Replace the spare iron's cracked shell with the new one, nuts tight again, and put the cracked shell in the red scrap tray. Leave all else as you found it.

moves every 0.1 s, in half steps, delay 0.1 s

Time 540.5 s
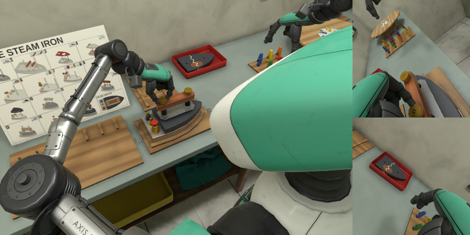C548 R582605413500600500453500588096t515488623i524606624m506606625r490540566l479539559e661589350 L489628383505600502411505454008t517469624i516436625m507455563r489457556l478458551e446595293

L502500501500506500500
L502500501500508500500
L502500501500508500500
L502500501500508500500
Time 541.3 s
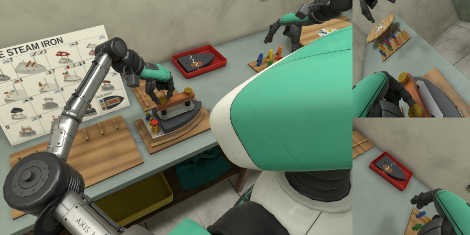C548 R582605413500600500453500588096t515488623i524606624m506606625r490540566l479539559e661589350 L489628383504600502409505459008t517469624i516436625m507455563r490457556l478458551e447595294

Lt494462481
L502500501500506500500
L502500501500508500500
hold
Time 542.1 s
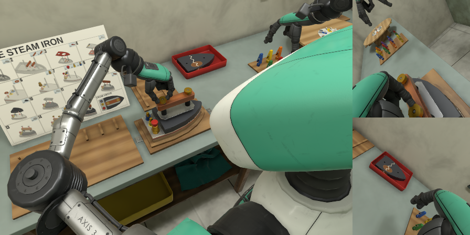C548 R582605413500600500453500588096t515488623i524606624m506606625r490540566l479539559e661589350 L489628383505600503407506464008t517469624i515436625m507455563r489457556l478458551e447595296

hold
L500500500500506500500
hold
L502500501500508500500
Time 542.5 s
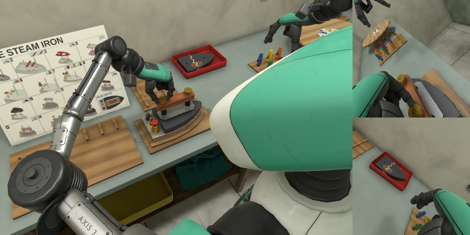C548 R582605413500600500453500588096t515488623i524606624m506606625r490540566l479539559e661589350 L489628383504600502406505466008t517469624i515436625m507455563r489457556l478458551e448595296

L502500501500508500500
L502500501500508500500
L500500500500508500500
L500500500500508500500
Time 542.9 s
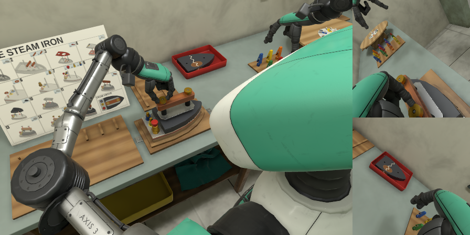C548 R582605413500600500453500588096t515488623i524606624m506606625r490540566l479539559e661589350 L489628383504600502405505469008t517469624i515436625m507455563r490457556l478458551e448595297

hold
L503500499500506500500
hold
hold
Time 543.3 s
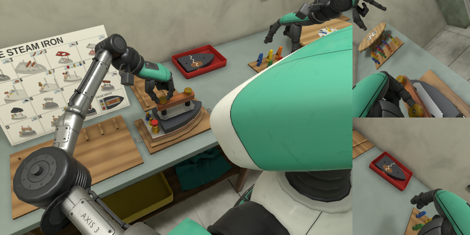C548 R582605413500600500453500588096t515488623i524606624m506606625r490540566l479539559e661589350 L489628383504600502404505471008t517469624i515436625m507455563r489457556l478458551e449595297

Lt497471488i506532485
L500500500t497490497i502512497
Lt500501500i500499500
Lt499501500i500498500
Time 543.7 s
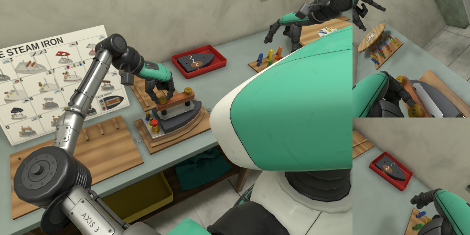C548 R582605413500600500453500588096t515488623i524606624m506606625r490540566l479539559e661589350 L489628383504600502404505472009t518470624i515436625m507455562r489457556l478458551e449595298

Lt499501500
Lt499502500i501498500
Lt498506500i500495500m500501502r500501501l500501501
Lt497507500i500493500m500501506r500501502
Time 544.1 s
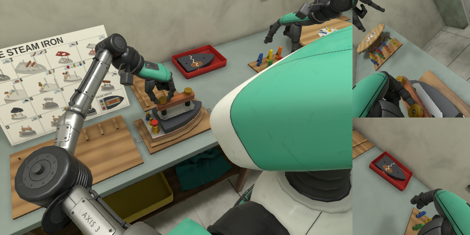C548 R582605413500600500453500588096t515488623i524606624m506606625r490540566l479539559e661589350 L489629383505600502404505472015t517473624i515432625m507455563r490457556l478458551e449595298

Lt498505500i500496500m500502507r500502506l501502505
Lt499502500i500500501m500501507r500501504l501501504
Li500502500m499500506r500502507l501501506
Lt500499500r500501505
